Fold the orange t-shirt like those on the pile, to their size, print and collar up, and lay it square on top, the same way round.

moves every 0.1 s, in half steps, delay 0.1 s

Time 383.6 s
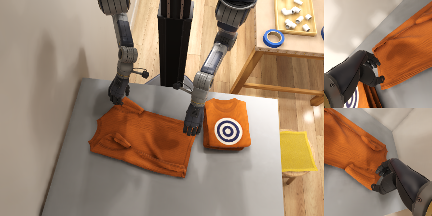C568 R450763371500600501449501414036t515521625i521572626m504572625r488573622l473574609e444713470 L526760335499600493527507596036t515479624i521428625m504428625r488427622l472426609e571728431

R502504502500502500500 L505514520510502498500
L505512514508502498500
L504510510
R502500500498502500500 L502506506502500500500
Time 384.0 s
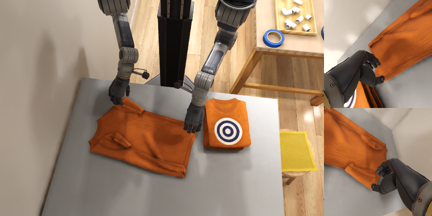C568 R450763371500600501448501414036t515521625i521572626m504572625r488573622l473574609e443713470 L527763339500600499528501596036t515479624i521428625m504428625r488427622l472426609e571728432

L502502502502500500500
R500500502500500500500
hold
hold
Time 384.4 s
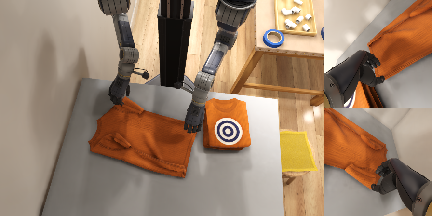C568 R450764371500600500448500415036t515521625i521572626m504572625r488573622l473574609e443713470 L527763339500600500528500596036t515479624i521428625m504428625r488427622l472426609e571728432

hold
hold
R500500500
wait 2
R504502500 L500502504
R508504502 L502504506
R512506507500502500500 L504508508
R514508507 L506512510
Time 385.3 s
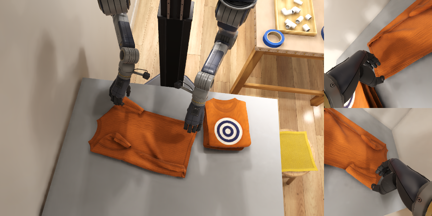C568 R451764371500600500448500415036t515521625i521572626m504572625r488573622l473574609e443713470 L528764340500600500528500596036t515479624i521428625m504428625r488427622l472426609e572727433

R514512507500504502500 L506514510
R512516507 L504516508500498500500
R510518504500502500500 L502518506
R506518504500504500500 L502518504
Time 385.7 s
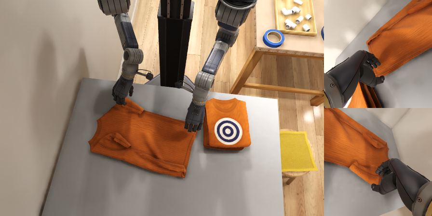C568 R454767372499600500446500416036t515521625i521572626m504572625r488573622l473574609e444713470 L529768342500600500528500596036t515479624i521428625m504428625r488427622l472426609e573726435

R502518502 L502518504
R502518502500502500500 L500518502500498500500
R500512500 L500512500
R500508500 L500506500
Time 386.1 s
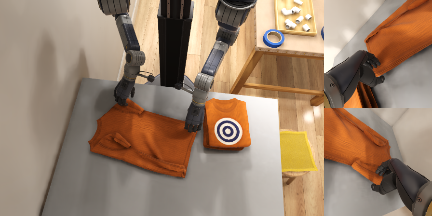C568 R455771373499600500444500417036t515521625i521572626m504572625r488573622l473574609e445714469 L529772342500600500527500596036t515479624i521428625m504428625r488427622l472426609e573726436

hold
hold
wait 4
L498500502
hold
